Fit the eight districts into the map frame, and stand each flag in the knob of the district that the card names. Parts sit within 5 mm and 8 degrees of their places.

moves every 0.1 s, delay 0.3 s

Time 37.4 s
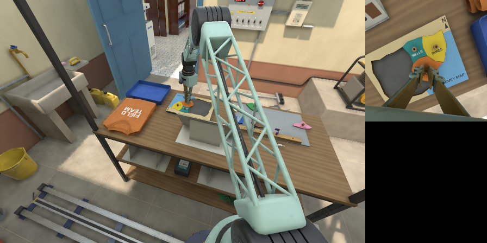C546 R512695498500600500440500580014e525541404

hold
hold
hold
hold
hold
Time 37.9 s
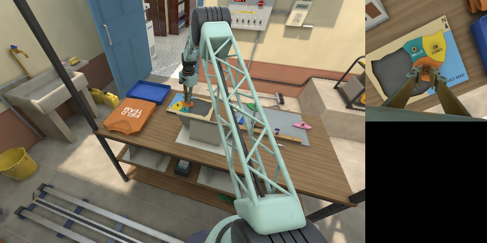C546 R512695498500600500440500580030e525541404

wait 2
R500490500
R503479499
R514469498
R529468497
R542474495
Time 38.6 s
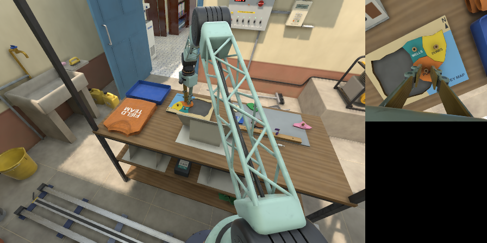C546 R512694498500600500440500580032e525540403

R549481494
R553490493
R554493493
R554496492
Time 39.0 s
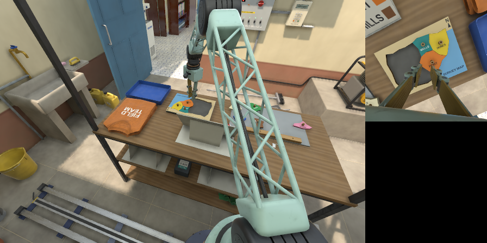C546 R522682497500600501440499580032e531530400

R554498493
R555500493
R555501493
R554503494
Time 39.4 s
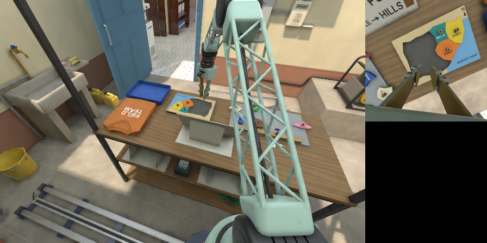C546 R545678494499600501440499580032e545524398

R554504494
R554506493
R554508493
R553510493
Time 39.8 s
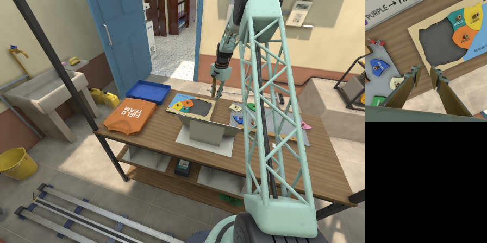C546 R565679491499600500440499580032e559523396

R552512493
R547514494
R540516495
R526516496
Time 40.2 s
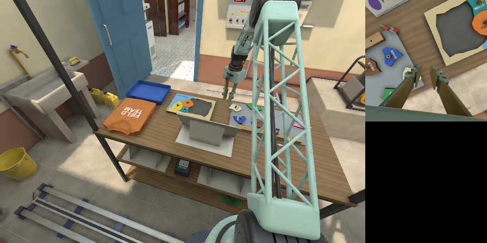C546 R590682487499600500440499580032e573525395

R513512498
R504506499
R501503500
hold
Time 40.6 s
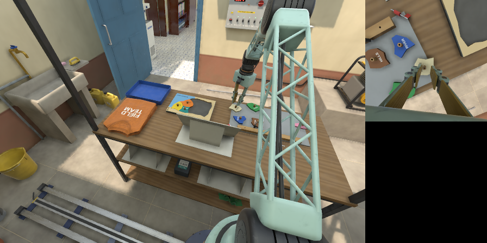C546 R605687485499600500440499580032e583530396

hold
R500508499
R499514497
R499517498
